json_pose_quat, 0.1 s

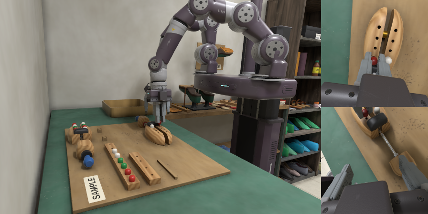R 364 -141 87, 25 59 -77, 92 -39 -1, 94. L 413 -6 82, 0 18 -98, 100 -3 0, 15. Base. Camera 778 733 298, -43 -88 -19, -90 44 3
{"right": {"position": [0.364, -0.141, 0.087], "rotation": [0.191, -0.786, -0.517, -0.282], "gripper": 0.094}, "left": {"position": [0.413, -0.006, 0.082], "rotation": [0.062, -0.714, -0.694, -0.063], "gripper": 0.015}, "base": [0.000, 0.000, 0.000]}

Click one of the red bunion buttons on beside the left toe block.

{"left": {"position": [0.413, -0.007, 0.073], "rotation": [0.060, -0.714, -0.694, -0.063], "gripper": 0.000}}
